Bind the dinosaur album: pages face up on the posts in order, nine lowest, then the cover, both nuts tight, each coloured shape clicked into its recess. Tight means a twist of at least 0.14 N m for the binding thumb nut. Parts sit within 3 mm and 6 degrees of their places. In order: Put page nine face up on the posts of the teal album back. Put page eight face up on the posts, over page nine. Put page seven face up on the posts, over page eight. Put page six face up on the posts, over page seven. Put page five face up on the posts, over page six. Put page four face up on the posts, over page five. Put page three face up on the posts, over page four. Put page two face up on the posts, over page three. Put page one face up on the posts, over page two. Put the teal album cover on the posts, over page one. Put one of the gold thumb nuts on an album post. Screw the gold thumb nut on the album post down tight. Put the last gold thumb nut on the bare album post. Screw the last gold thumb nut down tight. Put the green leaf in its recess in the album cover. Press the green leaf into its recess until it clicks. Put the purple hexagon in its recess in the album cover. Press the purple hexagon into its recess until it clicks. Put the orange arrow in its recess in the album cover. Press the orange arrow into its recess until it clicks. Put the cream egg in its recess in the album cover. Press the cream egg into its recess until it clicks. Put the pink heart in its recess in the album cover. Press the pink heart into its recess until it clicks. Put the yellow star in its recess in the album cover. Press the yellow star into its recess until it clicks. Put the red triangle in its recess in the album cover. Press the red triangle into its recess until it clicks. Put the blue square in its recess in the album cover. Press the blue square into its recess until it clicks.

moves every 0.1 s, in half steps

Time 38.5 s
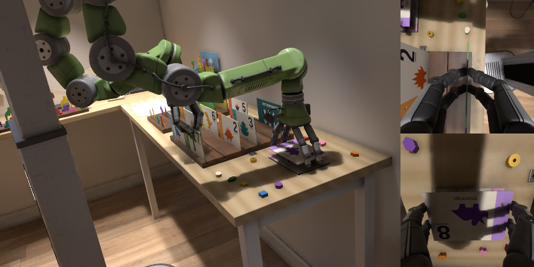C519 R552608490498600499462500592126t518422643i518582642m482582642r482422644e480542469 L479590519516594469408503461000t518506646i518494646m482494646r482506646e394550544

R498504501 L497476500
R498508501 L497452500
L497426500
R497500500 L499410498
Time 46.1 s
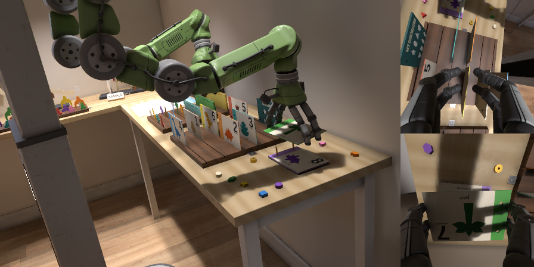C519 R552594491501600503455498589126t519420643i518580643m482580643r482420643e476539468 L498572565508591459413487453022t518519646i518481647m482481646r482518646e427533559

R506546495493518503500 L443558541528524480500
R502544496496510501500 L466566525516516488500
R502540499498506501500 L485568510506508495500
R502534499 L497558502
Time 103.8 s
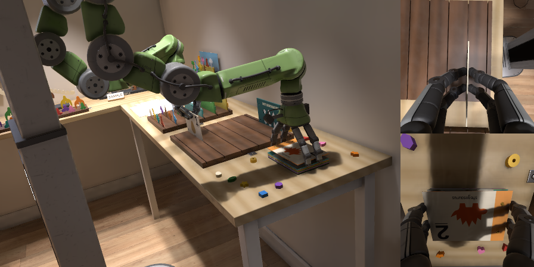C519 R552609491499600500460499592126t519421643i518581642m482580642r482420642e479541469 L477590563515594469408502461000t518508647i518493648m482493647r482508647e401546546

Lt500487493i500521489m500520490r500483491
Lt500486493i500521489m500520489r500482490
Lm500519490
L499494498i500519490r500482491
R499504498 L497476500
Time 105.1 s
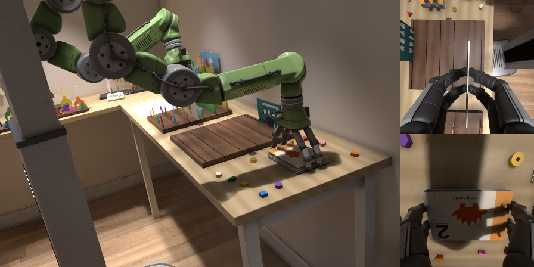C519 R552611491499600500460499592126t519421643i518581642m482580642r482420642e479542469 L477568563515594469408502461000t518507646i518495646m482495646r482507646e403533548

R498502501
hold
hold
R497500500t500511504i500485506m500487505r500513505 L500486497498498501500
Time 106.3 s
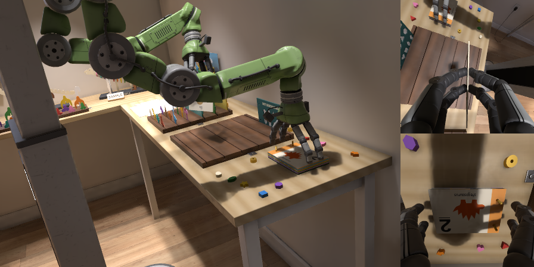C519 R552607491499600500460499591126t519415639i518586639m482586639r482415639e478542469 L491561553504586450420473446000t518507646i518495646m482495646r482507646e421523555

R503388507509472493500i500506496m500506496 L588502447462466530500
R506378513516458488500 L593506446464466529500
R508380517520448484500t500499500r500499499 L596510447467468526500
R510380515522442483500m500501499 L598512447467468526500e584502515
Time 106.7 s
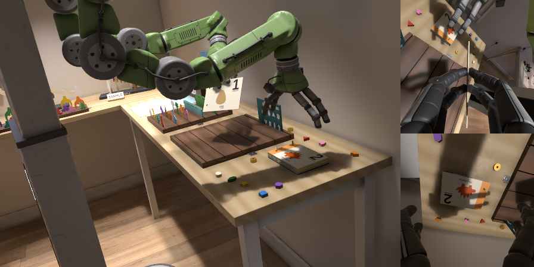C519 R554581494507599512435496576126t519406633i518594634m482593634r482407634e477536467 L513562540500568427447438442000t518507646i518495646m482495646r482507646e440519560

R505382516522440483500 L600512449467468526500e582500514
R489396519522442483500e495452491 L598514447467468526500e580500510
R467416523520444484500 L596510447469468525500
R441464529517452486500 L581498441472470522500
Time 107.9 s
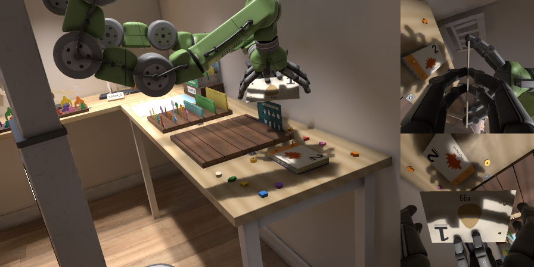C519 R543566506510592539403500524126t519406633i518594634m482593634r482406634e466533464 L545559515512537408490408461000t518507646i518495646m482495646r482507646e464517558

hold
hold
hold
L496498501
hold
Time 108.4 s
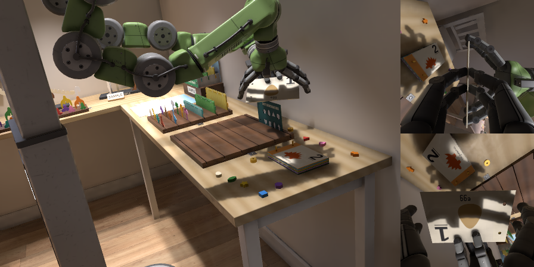C519 R543566505510592539403500524126t519406633i518594634m482593634r482406634e466533464 L545559515512537408490408461000t518507646i518495646m482495646r482507646e464517558

hold
R494496499502500499500t500503503i500497502m500497503r500503502 L496498501
R493496498503502498500t500509507i500492506m500491507r500509506
Rt500513509i500488508m500488508r500512508
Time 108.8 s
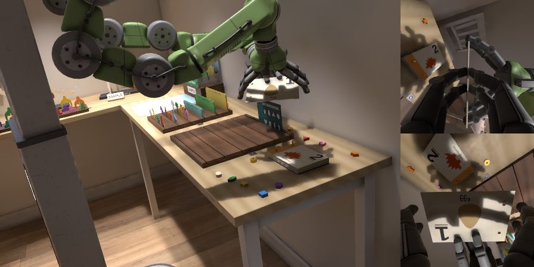C519 R543565505510591540403500525126t519409636i518591636m482591636r482408635e465533464 L545559515512537408490408461000t518507646i518495646m482495646r482507646e464517558

Rt500513509i500489508m500489507r500512508
R496498501t500512507i500487508m500488507r500512508
Rt500509505i500488506m500501500r500511506
Rt500500499i500495502m500497501r500502501
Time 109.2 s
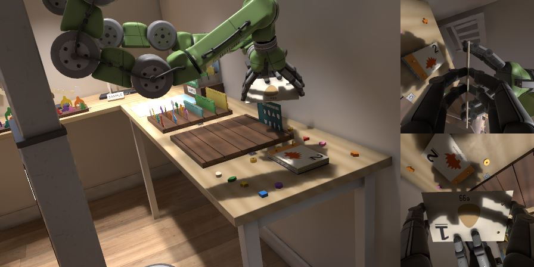C519 R542565505511591540403500525126t519420644i518582642m482583642r482419643e464533463 L545560515512538408490408461000t518507646i518495646m482494646r482507646e464517558

Rt500504501i500489504m500489504r500509503
Rt500509503i500481507m500479507r500516505 Lt500490495i500515493m500514493r500486494
R497500500t500513504i500479507m500479507r500520506 Lt500496499i500505498m500505498r500495498
Rt500513505m500481507r500520507 L496500501t500501500i500499500m500499500r500501500
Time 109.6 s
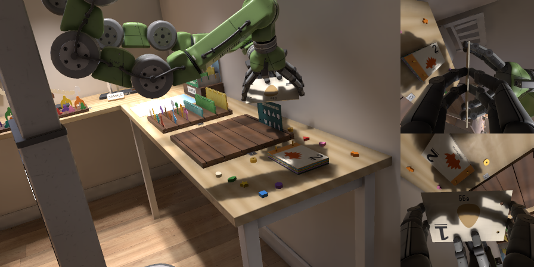C519 R542565505511591540403500525126t519420643i518580643m482580642r482419642e464533463 L545560515512538408490408461000t518508646i518495647m482494646r482507646e464517558

R498502501 L496502501t500501500i500499500m500499500
R499504498 L495500504t500502500i500498500m500499500r500502500
R493508485 L495490522t500502500m500498500r500502500
R492516471498504501500 L491482546502502499500t500506500i500493500m500494500r500506500
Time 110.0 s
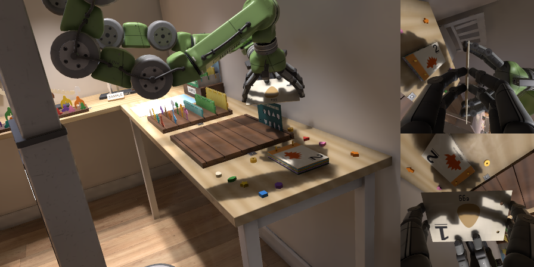C519 R542566504511591540403500525126t519420643i518580643m482580643r482419642e463534463 L545559517512538408490408461002t518510647i518492647m482491647r482509646e464517559

R495524468495512504500 L491482566510510490500t500509499i500489499m500489499r500510500
R500528474492520506500 L493490575521518481500t500507500i500490500m500491500
R508534481489528509500 L498502568530526473500
R513538484486536511500 L501516556538532470500
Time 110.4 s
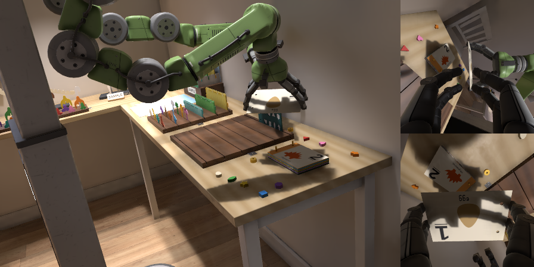C519 R542573498511593534408497538126t519420643i518580643m482580643r482419642e462535462 L544558532507548413474416452020t518518647i518482647m482482646r482518646e467511565

R516540488484540512500 L502520547539534469500t500501500
R517538489486540511500 L502520544539534466500m500499500
R515538490486540511500t500513505i500482506m500483506 L501520543539534466500
R515538490484538512500 L499518544541534468500
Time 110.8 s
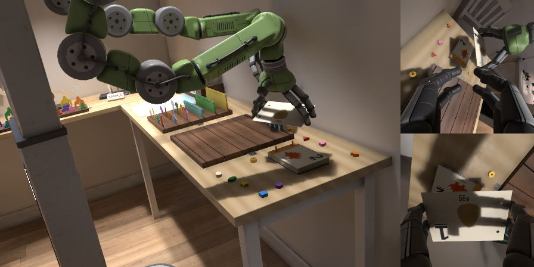C519 R547582495510597520424495564126t519420643i518580643m482580643r482419642e466537464 L545564542501570429443442442021t518519647i518482647m482481647r482519646e470508565

R515536490484538512500 L498520545539534469500
R517538492486540511500 L499522544538534467500
R517540492486540511500 L499522544538534467500
R515540490486536511500 L498524542538532467500
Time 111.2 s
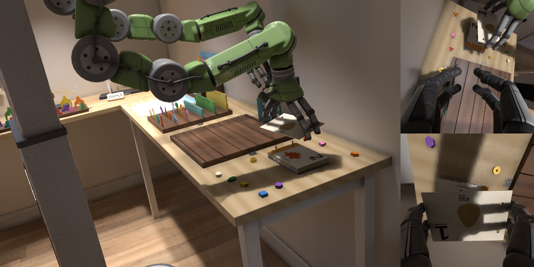C519 R550590493506599508443496582126t519420643i518580643m482580643r482420642e473538467 L546568551504585448421471446022t518519647i518482647m482481647r482519646e468514563

R511540491489528509500 L499538537533528471500
R506544495494518505500 L498556530528524478500
R503544498497510502500 L497564518517514486500
R500540500497506500500 L498566507
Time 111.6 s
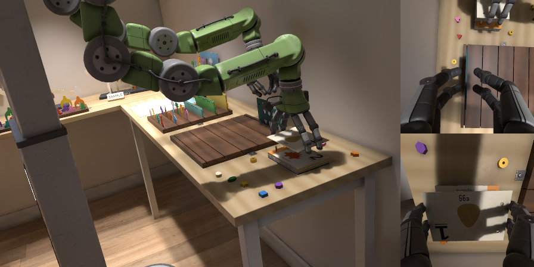C519 R553601491500600501460499592126t519420643i518580643m482580643r482420642e478539469 L546580560513594468408499460022t518519647i518482647m482481647r482519646e463524561

R500534500 L497558502502500499500
R497528500 L497546500502500499500
R497514500500500500500t500514505i500483506 L497524500
hold
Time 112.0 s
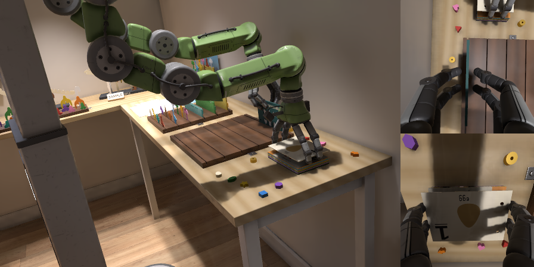C519 R553607491500600500461500592126t519420643i518580643m482580642r482420642e479541469 L546591560513594469408500461022t518519647i518482647m482481647r482519646e463525561

R497498500
L494498499
hold
Rt500515505i500481507r500520507 L497498500t500497500i500503500m500503500r500498501
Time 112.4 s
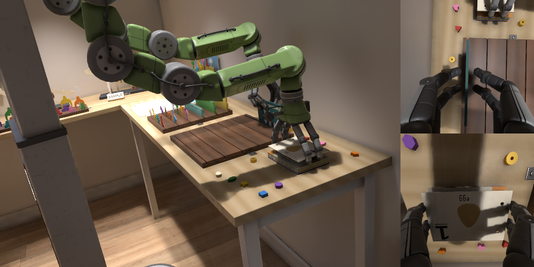C519 R553607491500600500461500592126t519420643i518581643m482581642r482420643e479541469 L546591560513594469408500461022t518519647i518482647m482481647r482519646e463525561

R496500501m500481507r500521507 L499498498499500498500t500495500i500506500m500505500r500496501
R493502501500500503500 Lt500495500r500496500
R494502499 Lt500495500i500506500m500505500r500494500
Lt500495500i500506500m500505500r500494500
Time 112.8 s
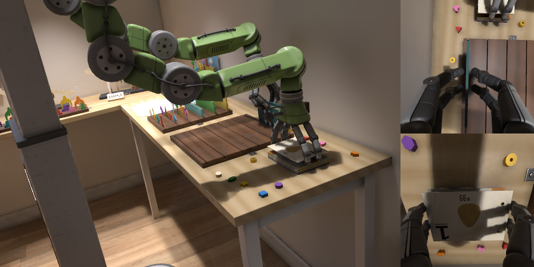C519 R552607491499600500461500592126t519421643i518581642m482581642r482420643e479541469 L546591560514594468408500461011t518514647i518487647m482486647r482515647e462525561

R498502501i500479507m500480507 Lt500495500i500506500m500505500r500495500
R497500502 Lt500495500i500506500m500505500r500494500
R496500501 Lt500495500i500506500m500505500r500494500
Lt500500499i500501499m500505500r500494500
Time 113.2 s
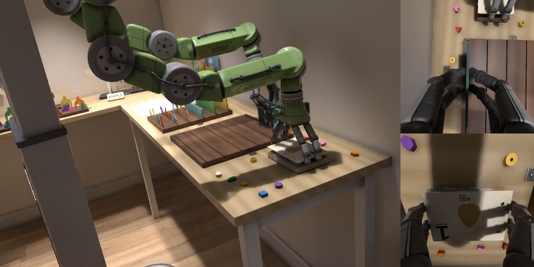C519 R552608491499600500461500592126t519421643i518581642m482581642r482420643e479541469 L546590560514594468408500461002t518509647i518491648m482491647r482509647e463525561

R496502498 L497498500t500498499i500504498m500502499r500497499
Lt500493496i500512494m500509495r500491495
R497502500 Lt500487495i500519491m500516492r500484491
R498502501 Lt500485493i500522489m500520490r500480489
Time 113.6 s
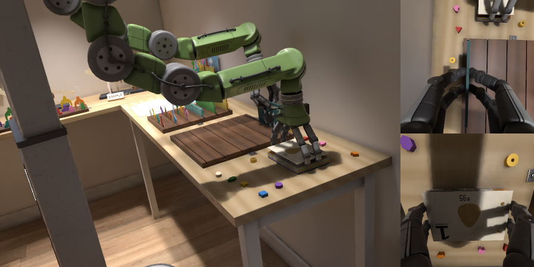C519 R552608491498600500461499592126t519421643i518581642m482581642r482420643e479541469 L546591560514594468408500461000t518509646i518492647m482492646r482508647e463525561

hold
R498498501
hold
hold
R498504501 L496476501
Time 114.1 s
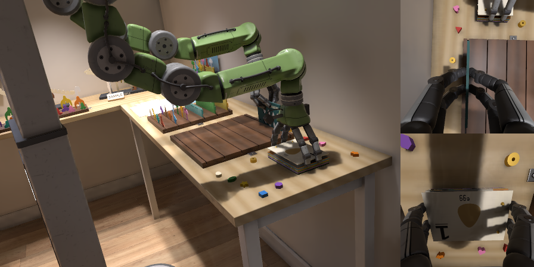C519 R552609491498600500461500592126t519421643i518581642m482581642r482420643e479542469 L546591559514594468408500461000t518508646i518493647m482493646r482508646e463525561

R498508501 L496448501
L496422501
R496502501 L497408500
L497418500
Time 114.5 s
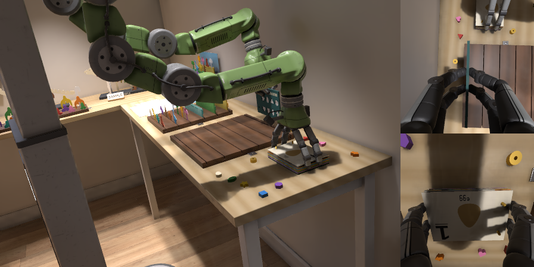C519 R552610491499600500461500592126t519421643i518581642m482581642r482420643e479542469 L546576560514594468408501460000t518508646i518493647m482493646r482508646e462523561

R497502500 L496438501
Rt500515505r500519506 L496468501
R497504500
L497498500
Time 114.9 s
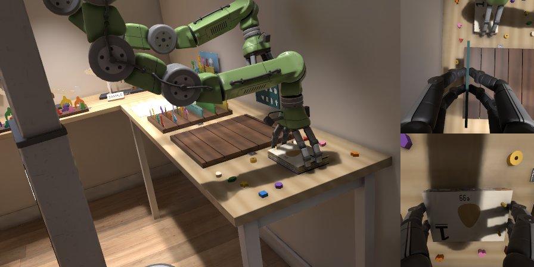C519 R552611491499600500461500592126t519421643i518581642m482581642r482420643e479542469 L546568560514594468408501461000t518508646i518493647m482493646r482508646e463520561

hold
hold
Rt500512504i500485505m500485505r500514505 L497482500497498502500
R498498501t500504501i500495502m500495502r500505502 L497466500494494505500
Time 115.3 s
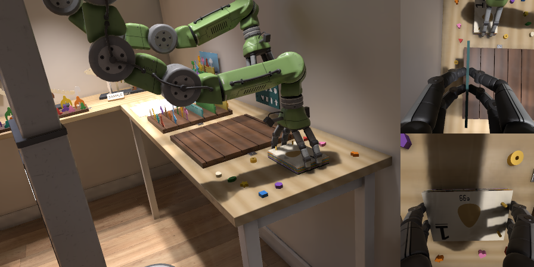C519 R552611491499600500461500592126t519421643i518581642m482581642r482420643e479542469 L546567559513594467408499460000t518508646i518493647m482493646r482508646e463520561

R498500501t500499500i500501500m500501500r500499500 L498460497489490509500
Rt500499499i500501499m500501499r500499499 L497466490486488511500
Rt500498499i500501499m500502499r500498499 L497468480482484517500
R497492500t500498498i500502498m500502498r500498498 L496470473479482519500
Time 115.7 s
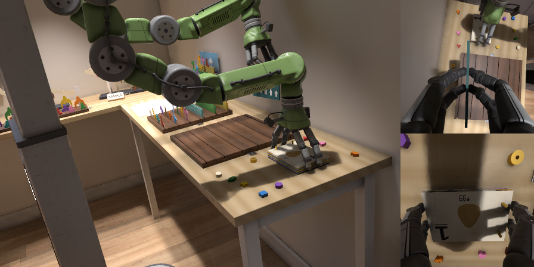C519 R552611491498600500461500592126t519419642i518583641m482583641r482418641e479542469 L546559557509591459413487452000t518508646i518493647m482493646r482508646e466513563

R497470500t500493496i500506496m500506496r500494496 L497482464475480520500
R497446500t500488491i500511493m500511493r500488492 L496496460475478520500
R492418506505488496500m500509494r500490494 L495502458476478522500
R486400511509474493500t500494495 L495502458476478522500
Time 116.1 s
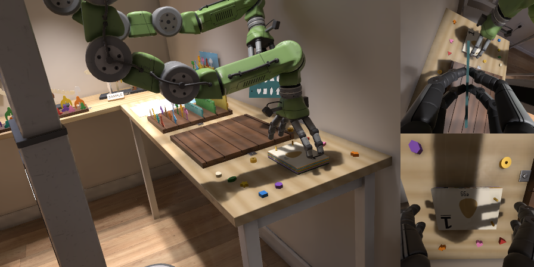C519 R552604491499600500460499592126t519410636i518590637m482590636r482411637e477540469 L546558549504584447423468445000t518508646i518493647m482493646r482508646e469507563

R480400516514458486500r500497498 L495500455475478520500
R477410519518448483500 L492504455473478521500
R475414520520446484500 L494502448469474525500
R476416522520446484500 L495506440464468529500
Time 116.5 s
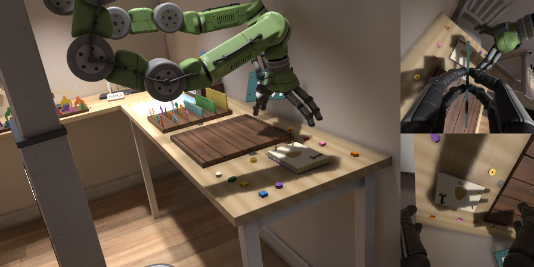C519 R548581496509598515429495571126t519406633i518594634m482594634r482406634e470536466 L546558537500571429443442442000t518508646i518493647m482493646r482508646e471505563

R476416522520444484500 L494506435464466532500
R476418522519444485500 L493506434464468532500
R479432525519448485500 L493504437464468529500
R484452528517454486500 L493506439466470527500
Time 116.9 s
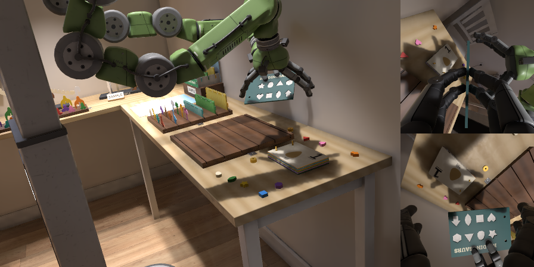C519 R543564501511594533407498536126t519406633i518594634m482594634r482406633e466533464 L546559523506550414473417450000t518508646i518493647m482493646r482508646e469509560

R490492526511472491500 L493504452472476522500
R497524522 L495502468480482516500
R500524513 L496500485
L496500495497498502500
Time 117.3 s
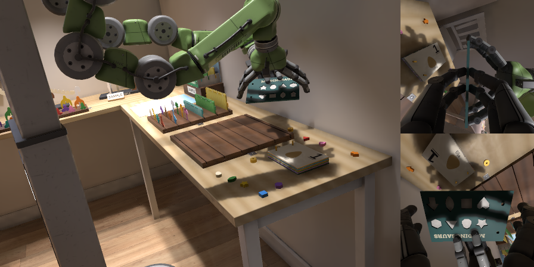C519 R543565506510592539403500524126t519406633i518594634m482594634r482406633e466534464 L545560515512538408490408461000t518508646i518493647m482493646r482508646e465514558

R497500500
hold
hold
hold
Rt500505504i500495503m500494504r500506504
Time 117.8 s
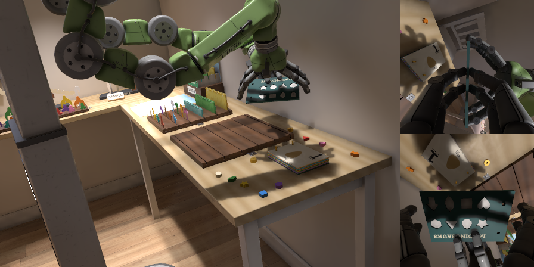C519 R543566506510592539403500525126t519406633i518594634m482594634r482406633e466534464 L545560515512538408490408461000t518508646i518493647m482493646r482508646e465514558

R497500500502502499500t500510508i500489507m500489508r500511508
Rt500511508i500489507m500488508r500512508
Rt500511508i500489508m500488508r500512508
Rt500510507i500489507m500487507r500513507
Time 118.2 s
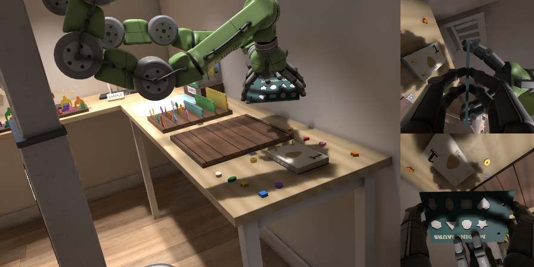C519 R543566505511591539403500526126t519418642i518583641m482583642r482417642e465535464 L545560515512538408490408461000t518508646i518493647m482493646r482507646e465514558

Rt500509505i500489506m500500499r500501500
Rt500500499i500494502m500493503r500506503
Rt500505500i500487504m500485506r500514505
Rt500509502i500480506m500477508r500522507 Lt500490495i500516492m500514493r500486493
